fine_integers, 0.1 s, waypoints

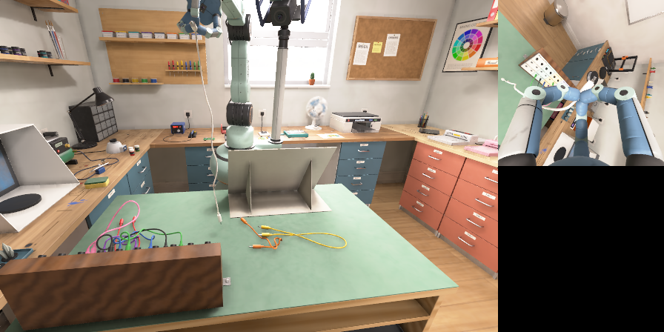R 528 -156 1438, 75 -21 -63, 19 -85 50, 2, tips 0 -10 133, 5 3 130, -8 6 133. Base. Camera 1138 -112 1339, -92 13 -38, 13 99 1
52809,-15579,143791,24676,5403,10586,152,0,-964,13263,542,328,12973,-833,606,13268,0,0,0

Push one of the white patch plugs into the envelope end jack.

50256,-21407,140830,24631,5023,10290,0,0,-512,12923,253,126,12778,-253,189,12826,-2,-48,0
